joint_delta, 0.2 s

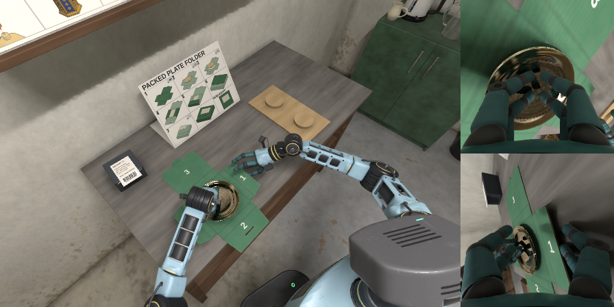R joints 48 40 -53 92 -94 49 -42, 573 -56 871, 34 74 -59, -12 -58 -80, 75, tips 18 -45 131, 19 46 131, -19 46 131, -19 -45 131. L joints 47 37 -49 105 -125 84 10, 526 112 848, 31 -26 -91, 70 -59 41, 6, tips 19 11 131, 19 -11 131, -19 -10 131, -19 11 131. Torso joints 628. Base. Camera 146 249 1745, 48 -28 -83, -51 -86 0

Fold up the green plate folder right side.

R504476482509464487540501t500500500i500500500m500500500r500500500 L489500494491491481495501t500500500i500499500m500500500r500500499 B500500500
